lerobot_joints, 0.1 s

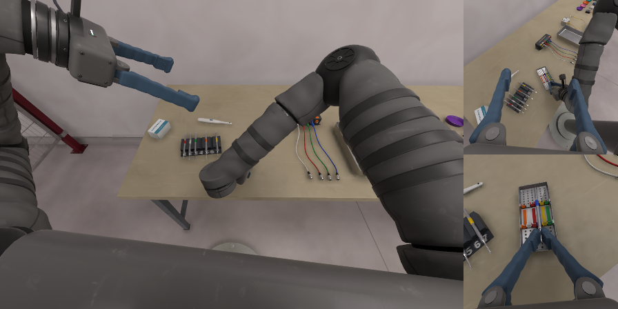R joints 101 -8 -128 117 -156 108 120, 441 -3 22, 65 -26 -72, -38 -93 0, 1. L joints 65 55 -17 142 -120 107 -12, 398 153 388, 53 -59 -60, -80 -59 -12, 124. Camera 93 8 567, 59 6 -81, 11 -99 0
{"right_j1.pos": 101.2, "right_j2.pos": -8.3, "right_j3.pos": -127.6, "right_j4.pos": 116.6, "right_j5.pos": -155.5, "right_j6.pos": 108.4, "right_j7.pos": 119.9, "right_grip.pos": 1, "left_j1.pos": 65.3, "left_j2.pos": 55.4, "left_j3.pos": -16.7, "left_j4.pos": 141.7, "left_j5.pos": -119.8, "left_j6.pos": 107.1, "left_j7.pos": -11.8, "left_grip.pos": 100}

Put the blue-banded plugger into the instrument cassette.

{"right_j1.pos": 101.2, "right_j2.pos": -8.3, "right_j3.pos": -127.6, "right_j4.pos": 116.5, "right_j5.pos": -155.5, "right_j6.pos": 108.4, "right_j7.pos": 119.9, "right_grip.pos": 13, "left_j1.pos": 65.2, "left_j2.pos": 55.4, "left_j3.pos": -16.6, "left_j4.pos": 141.7, "left_j5.pos": -119.8, "left_j6.pos": 107.1, "left_j7.pos": -11.8, "left_grip.pos": 100}
